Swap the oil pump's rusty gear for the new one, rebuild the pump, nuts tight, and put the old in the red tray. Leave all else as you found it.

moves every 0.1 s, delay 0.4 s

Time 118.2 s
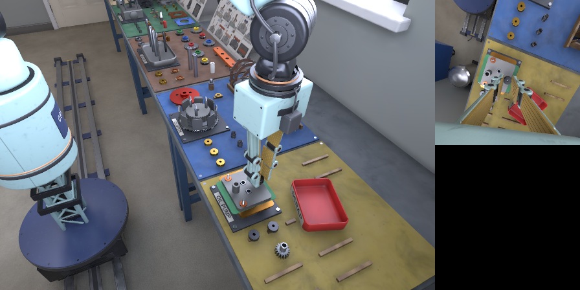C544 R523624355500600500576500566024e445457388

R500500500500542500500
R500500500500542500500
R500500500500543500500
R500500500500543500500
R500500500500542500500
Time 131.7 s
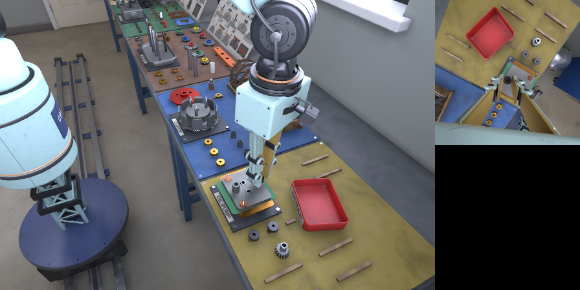C544 R523623355500600500437500422024e445457388

R499501500500458501500
R499501500500458501500
R499501500500457500500
R499501500500457500500
R499501500500458500500
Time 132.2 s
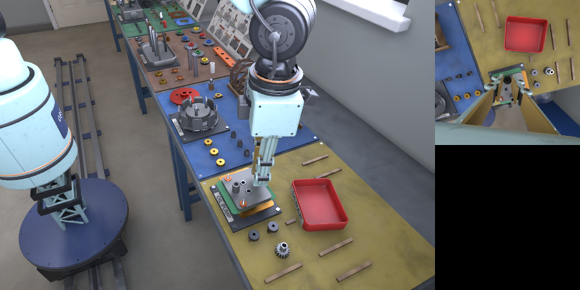C544 R523623355500600500509500400024e445457388

R499501500500458500500
R499501500500458500500
R500501499500457500500
R500501499500457500500
R500501500500458500500
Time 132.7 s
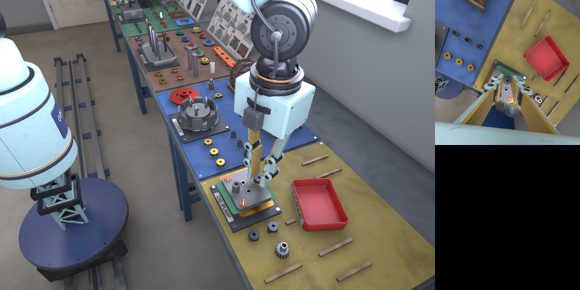C544 R523623355500600500575500434024e445457388

R500500500499458500500
R500500500500457500500
R500499500500458500500
R500498500500458500500
R500498500500459500500
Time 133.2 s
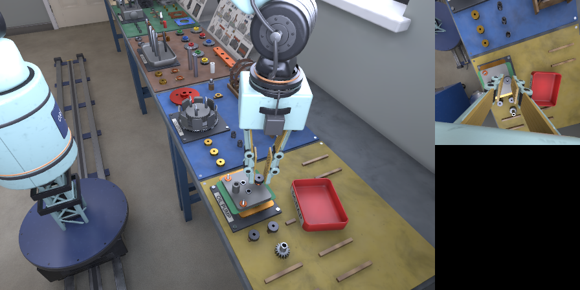C544 R523623355500600500600500504024e445457388

R500499500500473500500
R500500500500489500500
hold
hold
R500493500
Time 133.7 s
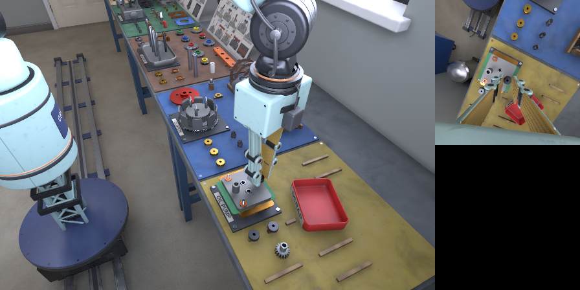C544 R523623355500600500569500572024e444457388

R500486500
R500479500
R500479500500501500500
R501485500500504500500
R501493500500508500500
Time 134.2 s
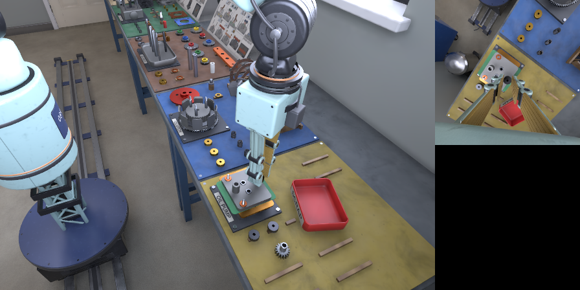C544 R523622355500600500562500578024e444456389

R503500501500518501500
R505500502500529501500
R507500503500535500500
R508500504500537500500
R508500504500538499500
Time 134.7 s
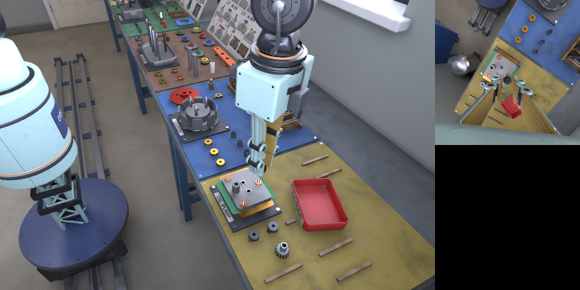C544 R523614355501600499567500575024e440452390

R509500504500538499500
R509500504500538499500
R509500504500538500500
R509500504500538500500
R509500504500538500500
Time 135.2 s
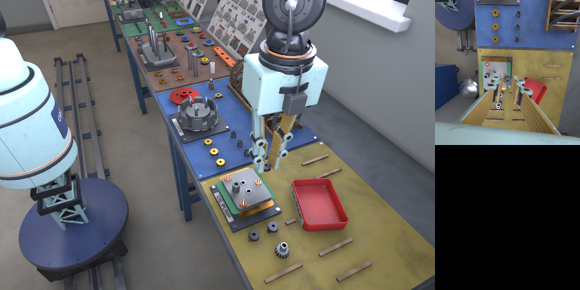C544 R527614357500600500597501524024e443454391

R508500504500538499500
R508503504500538499500
R507510503500537499500
R506520502500534500500
R504533502500524500500
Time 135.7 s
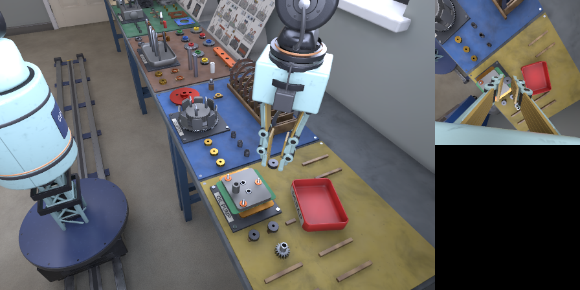C544 R531614359499600500590500457024e445456392

R503540501500514499500
R501542501500506499500
R500536500
R500525500
R500516500
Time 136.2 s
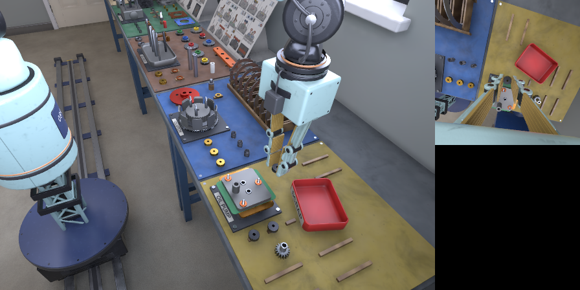C544 R535621360499600500550500413024e450462392

R500507500
R500503500
hold
R499500500500501500511
hold
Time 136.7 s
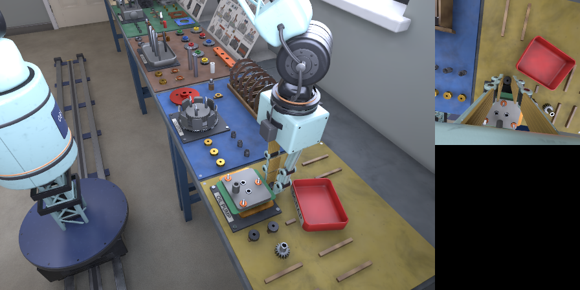C544 R535638360500600500545500411024e456470389

hold
hold
hold
hold
R500493500
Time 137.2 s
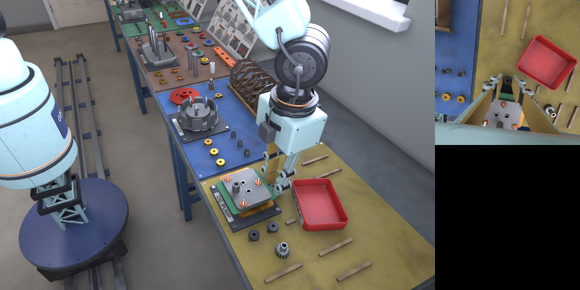C544 R535639360500600500544500410035e457470389

R500484500
R500470500
R500461500500500500540
R499460500500500501540
R495466498500500501540
R488480494501501501540
R479491490501501501540
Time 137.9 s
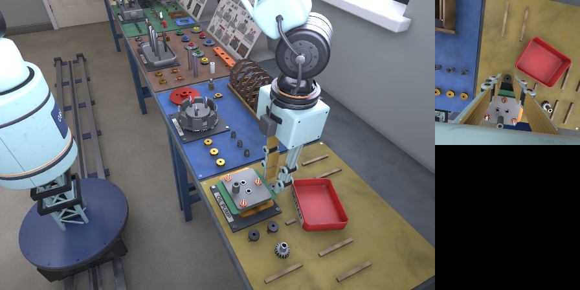C544 R535632360500600500544500410035e454467390

R471498487501501500540
R467500485500502500540
R468499486500502501540
R475501488500502501535
R483508493
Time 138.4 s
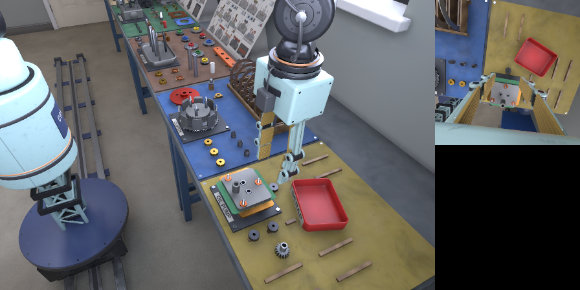C544 R530618358500600500544500410081e446457391

R491515496
R497526499
R499532499
R500529500
R500521500
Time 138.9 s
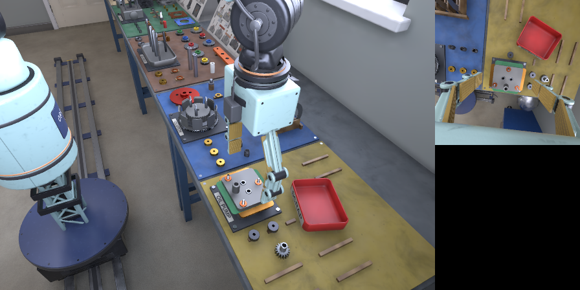C544 R516619352501600500541500409144e439452387

R500511500
R501506500
R500502500
hold
R499500500500500500476
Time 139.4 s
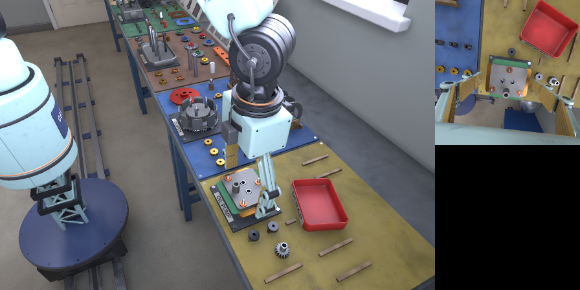C544 R515632352500600500541501409145e445459384

hold
R500500500
hold
hold
hold
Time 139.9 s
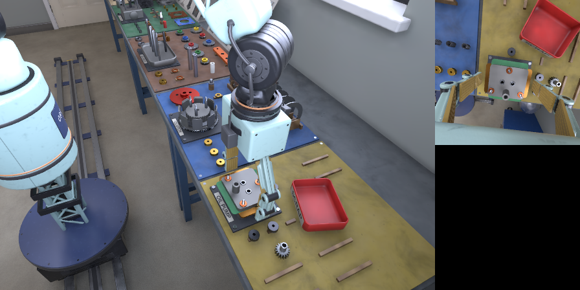C544 R515634352500600500541500409144e445460384

hold
R500500500500500500490
hold
hold
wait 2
R500496500
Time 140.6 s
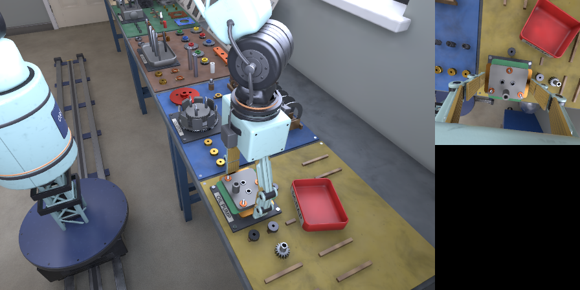C544 R515634352500600500541500409127e445460384

R500491500
R500485500
R500481500
R501479500
R501479500
R500478500
R500478500
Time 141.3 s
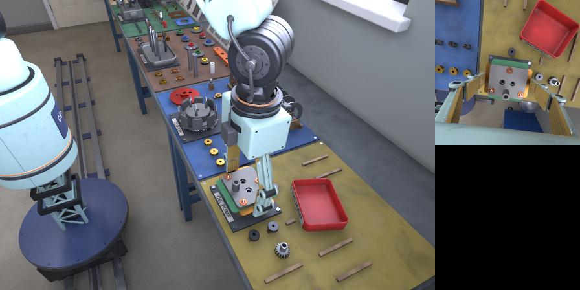C544 R515631352500600500541500409127e444458384

R501479499500499500500
R502485498500498500500
R506492496500494500500
R509496493500490500500
R514498489500485500500
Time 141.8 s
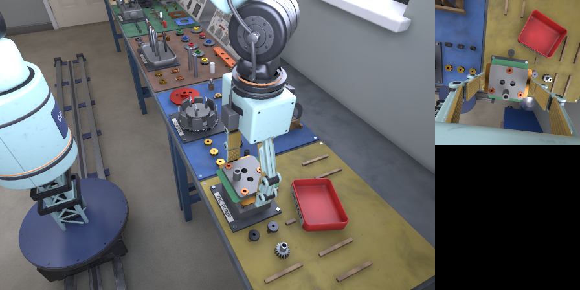C544 R515621352500600500541500409127e440453386

R519499486500483500500
R522499484500482500500
R524499483499482499500
R524498482499481498500
R524498482499481498500
